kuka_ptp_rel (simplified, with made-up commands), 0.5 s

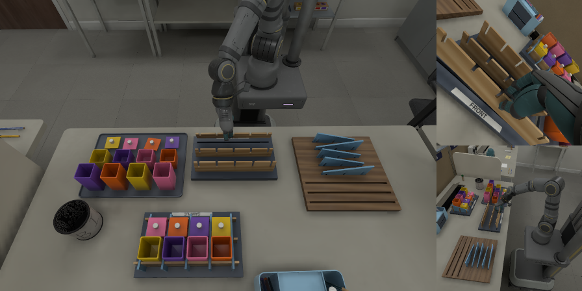R joints 23 4 -10 124 36 33 -60, 408 -154 69, -12 4 -99, 99 1 -12, 0, tips 13 33 104, 20 44 105, 5 44 105. Torso joints 400. Base. Camera 866 -182 694, -55 -1 -83, 0 100 -1

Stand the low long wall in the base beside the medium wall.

PTP_REL {A1 -0.18, A2 0.18, A3 0.13, A4 -0.10, A5 -0.01, A6 -0.20, A7 0.27}
